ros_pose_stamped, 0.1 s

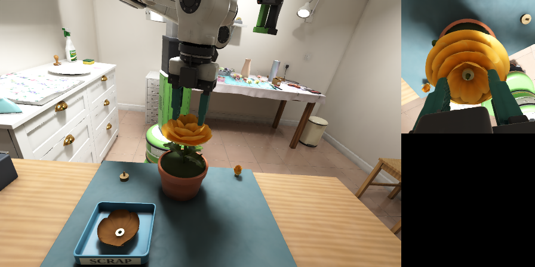R 766 -282 230, 0 0 -100, -64 -77 0, 50. Camera 1136 -459 410, -76 44 -47, 43 89 14
pose: {position: {x: 0.7659, y: -0.2820, z: 0.2304}, orientation: {x: -0.940, y: 0.341, z: 0.000, w: 0.002}}
gripper: {position: 0.0503}

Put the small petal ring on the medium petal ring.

pose: {position: {x: 0.7660, y: -0.2821, z: 0.2291}, orientation: {x: -0.940, y: 0.341, z: -0.001, w: 0.001}}
gripper: {position: 0.0642}
